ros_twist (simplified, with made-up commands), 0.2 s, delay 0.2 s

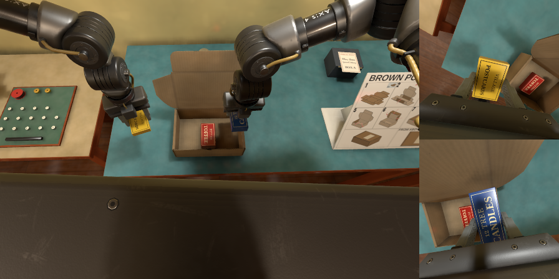R 465 -79 172, 24 2 -97, 10 -99 0, 52. L 421 243 180, 0 0 -100, 37 -93 0, 57. Base. Camera 110 2 746, 40 1 -92, 3 -100 0

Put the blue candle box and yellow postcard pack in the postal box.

right_twist: {linear: {x: -0.009, y: 0.027, z: -0.067}, angular: {x: 0.00, y: 0.01, z: -0.04}}
right_gripper: {position: 0.049}
left_twist: {linear: {x: -0.024, y: 0.028, z: -0.053}, angular: {x: 0.00, y: 0.01, z: -0.33}}
left_gripper: {position: 0.054}
cmd_vel: {linear: {x: 0.000, y: 0.000}, angular: {z: 0.00}}
